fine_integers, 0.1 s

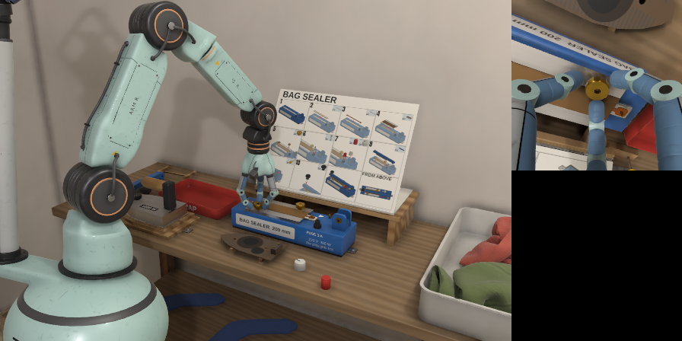R 348 -220 92, -1 0 -100, 30 96 0, 32, tips 0 -24 147, 20 12 147, -20 12 146. Base. Camera -847 -668 665, 87 33 -35, 35 -94 -1
34787,-21963,9154,-4698,-31001,-46,3161,0,-2394,14659,2045,1232,14667,-2049,1169,14630,0,0,0

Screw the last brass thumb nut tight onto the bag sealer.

34799,-22066,9154,2941,-31211,-22,3174,0,-2346,14656,1981,1189,14669,-2003,1141,14630,3,0,0
